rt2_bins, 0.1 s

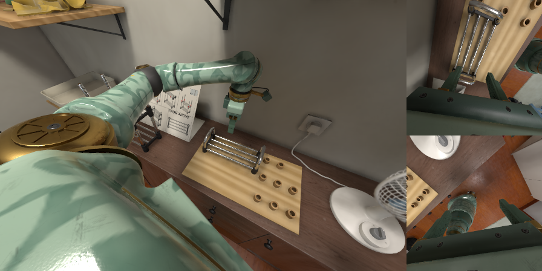R 342 -335 1051, 0 0 -100, -18 -98 0, 110. L 469 249 1009, -1 -1 -100, -91 -42 1, 57. Base. Head 46 49. Camera 118 56 1379, 46 47 -75, 72 -70 0

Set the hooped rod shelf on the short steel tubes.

0 128 128 128 128 128 128 0 132 124 116 128 128 122 123 128 128 128 128 128
